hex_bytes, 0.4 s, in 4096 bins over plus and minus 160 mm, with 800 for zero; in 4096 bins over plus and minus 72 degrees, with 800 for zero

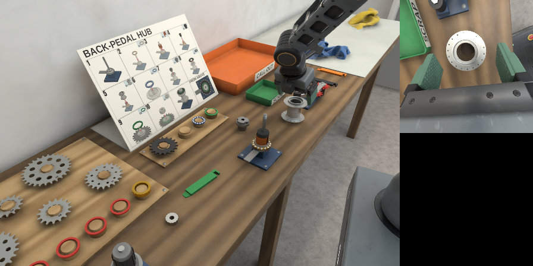R 286 449 811, 33 87 36, 74 0 -68, 86. Camera 548, -1 59 81, 100 2 0

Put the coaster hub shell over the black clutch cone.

8297FD820800800800148
